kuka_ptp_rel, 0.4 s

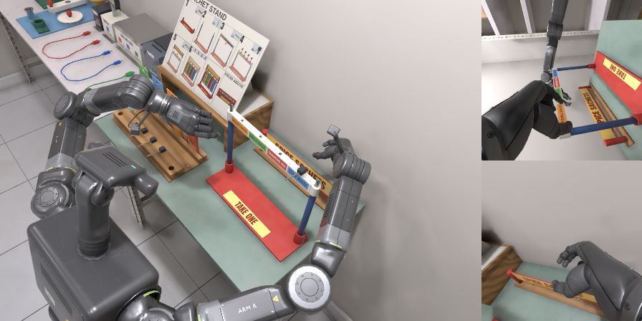R joints 119 34 -85 57 108 -53 42, 745 -149 203, 5 71 -71, 100 -8 -1, 36, tips 15 21 124, 24 72 125, 7 72 125, -10 40 66, -22 39 59. L joints 115 54 -60 116 99 -54 -46, 511 91 272, 78 -25 -57, 21 97 -15, 26, tips 15 -18 124, 15 -75 126, 6 -43 74, -10 -41 66, -21 -39 59. Torso joints 129. Base. Camera 13 -479 1003, 49 44 -75, 71 -70 5

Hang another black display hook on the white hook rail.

R: PTP_REL {A1 -0.03, A2 -0.05, A3 0.01, A4 -0.11, A5 0.02, A6 -0.02, A7 -0.06}
L: PTP_REL {A1 -12.89, A2 18.58, A3 4.44, A4 3.95, A5 12.73, A6 3.76, A7 -19.50}
L: GRIP(26.1)
